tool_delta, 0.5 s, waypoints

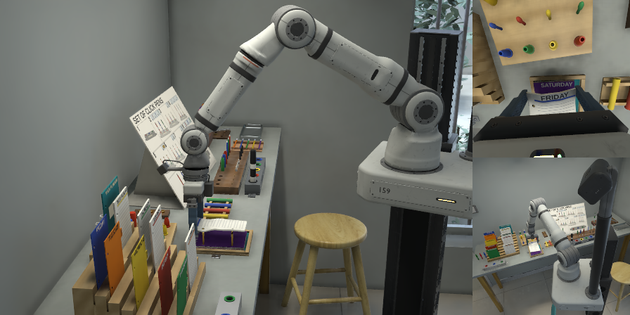R -107 692 1516, 0 100 -9, 9 9 99, 95. Base. Camera 1531, 0 32 95, 100 0 0

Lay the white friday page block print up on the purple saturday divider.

R500502513499504501499 B501500500
